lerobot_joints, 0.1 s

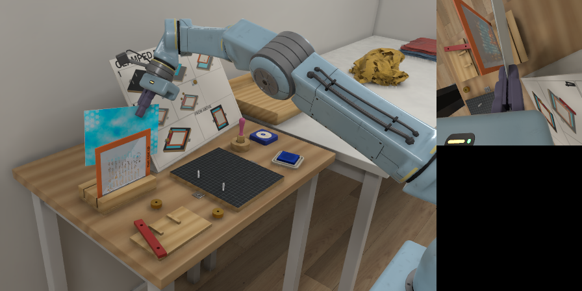R joints -5 64 -29 39 29 106 54, 770 80 980, 4 61 -79, 97 -20 -10, 0. Torso joints 495. Camera 44 682 1383, 56 -69 -46, -76 -65 5
{"j1.pos": -5.3, "j2.pos": 64.3, "j3.pos": -28.6, "j4.pos": 39.3, "j5.pos": 29.4, "j6.pos": 106.0, "j7.pos": 53.6, "grip.pos": 1, "t1.pos": 494.5}

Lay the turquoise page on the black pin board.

{"j1.pos": -2.0, "j2.pos": 62.9, "j3.pos": -27.5, "j4.pos": 44.0, "j5.pos": 32.4, "j6.pos": 107.0, "j7.pos": 55.7, "grip.pos": 0, "t1.pos": 494.5}
